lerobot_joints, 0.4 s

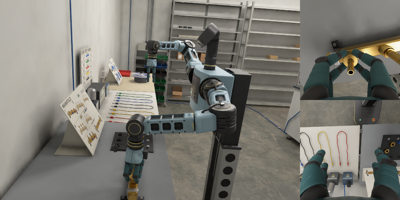R joints -3 119 23 120 -56 90 127, 363 -304 300, 0 0 -100, 0 100 0, 112, tips 19 -66 131, 19 66 131, -19 66 131, -19 -66 131. L joints 66 86 -76 94 -93 80 -94, 421 494 76, 0 0 -100, -22 -98 0, 9, tips 20 12 129, 19 -14 130, -19 -14 130, -19 17 130. Torso joints 756. Base. Camera 396 1271 639, -2 -95 -30, -100 0 7
{"right_j1.pos": -3.2, "right_j2.pos": 118.7, "right_j3.pos": 22.8, "right_j4.pos": 120.4, "right_j5.pos": -55.9, "right_j6.pos": 90.2, "right_j7.pos": 127.3, "right_grip.pos": 100, "right_thumb_x.pos": 18.6, "right_thumb_y.pos": -65.9, "right_thumb_z.pos": 131.2, "right_index_x.pos": 18.6, "right_index_y.pos": 65.7, "right_index_z.pos": 131.2, "right_middle_x.pos": -18.6, "right_middle_y.pos": 65.7, "right_middle_z.pos": 131.2, "right_ring_x.pos": -18.6, "right_ring_y.pos": -65.7, "right_ring_z.pos": 131.2, "left_j1.pos": 66.1, "left_j2.pos": 85.8, "left_j3.pos": -76.0, "left_j4.pos": 94.1, "left_j5.pos": -92.7, "left_j6.pos": 79.9, "left_j7.pos": -94.0, "left_grip.pos": 8, "left_thumb_x.pos": 20.5, "left_thumb_y.pos": 11.8, "left_thumb_z.pos": 129.4, "left_index_x.pos": 18.6, "left_index_y.pos": -13.9, "left_index_z.pos": 130.0, "left_middle_x.pos": -18.6, "left_middle_y.pos": -14.2, "left_middle_z.pos": 130.3, "left_ring_x.pos": -18.6, "left_ring_y.pos": 16.9, "left_ring_z.pos": 130.1, "t1.pos": 755.5, "forward.pos": 0.0, "left.pos": 0.0, "turn_left.pos": 0.0}

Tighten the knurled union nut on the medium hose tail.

{"right_j1.pos": -3.4, "right_j2.pos": 118.9, "right_j3.pos": 22.9, "right_j4.pos": 120.3, "right_j5.pos": -55.9, "right_j6.pos": 90.1, "right_j7.pos": 127.3, "right_grip.pos": 100, "right_thumb_x.pos": 18.6, "right_thumb_y.pos": -65.8, "right_thumb_z.pos": 131.2, "right_index_x.pos": 18.6, "right_index_y.pos": 65.7, "right_index_z.pos": 131.2, "right_middle_x.pos": -18.6, "right_middle_y.pos": 65.7, "right_middle_z.pos": 131.2, "right_ring_x.pos": -18.6, "right_ring_y.pos": -65.7, "right_ring_z.pos": 131.2, "left_j1.pos": 66.2, "left_j2.pos": 85.8, "left_j3.pos": -76.0, "left_j4.pos": 94.2, "left_j5.pos": -92.7, "left_j6.pos": 80.0, "left_j7.pos": -94.0, "left_grip.pos": 28, "left_thumb_x.pos": 19.4, "left_thumb_y.pos": 23.5, "left_thumb_z.pos": 131.5, "left_index_x.pos": 18.6, "left_index_y.pos": -24.2, "left_index_z.pos": 131.2, "left_middle_x.pos": -18.6, "left_middle_y.pos": -23.4, "left_middle_z.pos": 131.3, "left_ring_x.pos": -18.6, "left_ring_y.pos": 23.0, "left_ring_z.pos": 131.1, "t1.pos": 755.6, "forward.pos": 0.0, "left.pos": -0.1, "turn_left.pos": 0.0}
